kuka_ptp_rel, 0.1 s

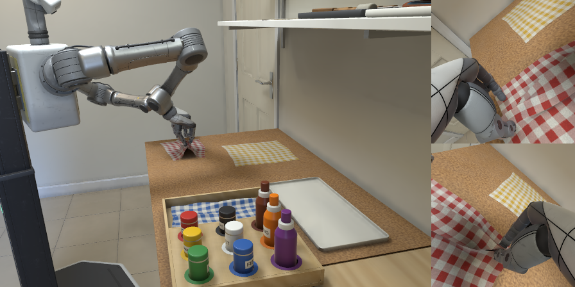R joints 93 37 -108 110 -129 73 -55, 555 -96 60, 0 0 -100, 94 -33 0, 0, tips 18 46 133, 17 61 135, 7 48 67, -11 47 60. L joints 46 41 -64 109 29 -66 55, 639 84 43, 0 0 -100, -92 39 0, 23, tips 14 -24 134, 17 -78 135, 7 -47 79, -11 -43 71. Torso joints 734. Base. Camera -192 -1450 568, 52 79 -32, 82 -56 -4

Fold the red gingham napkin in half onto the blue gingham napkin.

L: PTP_REL {A1 -0.03, A2 -0.32, A3 -0.18, A4 -0.88, A5 0.23, A6 0.71, A7 -0.62}
L: GRIP(23.2)
L: SET_thumb({thumb_x 0.9, thumb_y 1.0, thumb_z 0.1})
